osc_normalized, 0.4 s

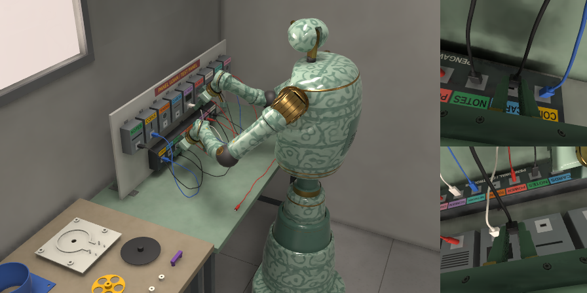R 567 -14 281, 64 -1 -77, 1 100 -1, 17. L 603 130 95, 64 0 -77, -1 100 0, 17. Base. Camera -446 1789 1290, 38 -77 -51, -90 -45 0

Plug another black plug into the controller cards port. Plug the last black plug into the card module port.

[0.000, 0.000, 0.000, 0.000, 0.000, 0.000, 1.00, 0.036, 0.004, 0.003, 0.000, 0.000, 0.000, 1.00, 0.000, 0.000, 0.000]
